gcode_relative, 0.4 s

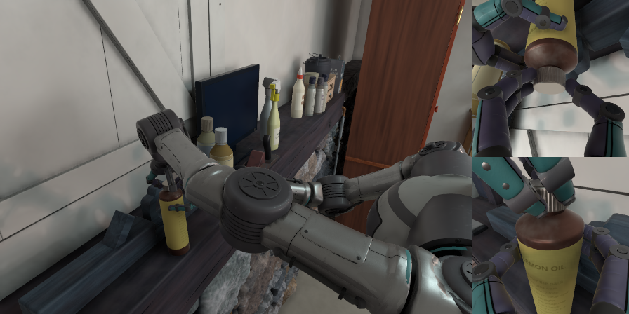R 513 40 135, 77 63 -12, 63 -77 3, 43, tips 0 -27 96, 8 28 96, -8 27 96. L 516 45 179, 31 -39 -86, 71 70 -6, 24, tips 0 17 95, 8 -16 96, -8 -19 97. Camera 120 489 509, 43 -80 -42, -88 -47 1

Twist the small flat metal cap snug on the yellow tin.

T1 G91 G1 X0.0 Y0.0 Z0.0 A0.0 B0.0 C0.0 S27.7
T2 G91 G1 X0.0 Y0.0 Z0.0 A0.0 B0.0 C0.0 S39.2
T2 M100 (thumb) 0.0 9.4 1.4
T2 M100 (index) 0.0 -7.9 0.1
T2 M100 (middle) 0.0 -3.8 -0.1
